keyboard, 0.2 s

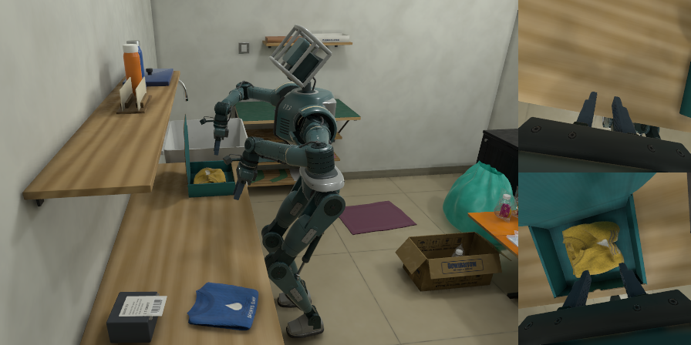R -208 713 1804, -17 98 -9, -13 7 99, 50. L -84 708 1340, -34 94 -5, -13 0 99, 28. Base. Camera 866, 0 42 91, 100 0 0

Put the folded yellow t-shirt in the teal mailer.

R> d1 s13 B -1 -13 0.0
